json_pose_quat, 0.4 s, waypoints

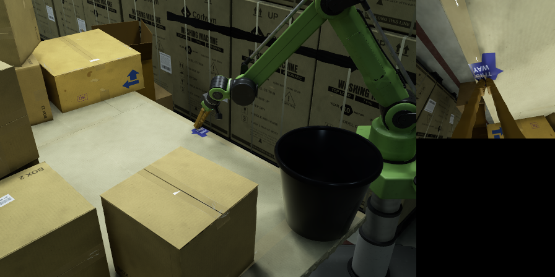R 818 -200 946, 37 -35 -86, 71 70 2, 0. Camera 712 1433 1912, 3 -84 -54, -100 -3 -2
{"arm": {"position": [0.818, -0.200, 0.946], "rotation": [0.247, 0.373, 0.890, -0.094], "gripper": 0.000}}

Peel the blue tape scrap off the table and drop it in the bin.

{"arm": {"position": [0.806, -0.184, 0.953], "rotation": [0.241, 0.374, 0.891, -0.091]}}
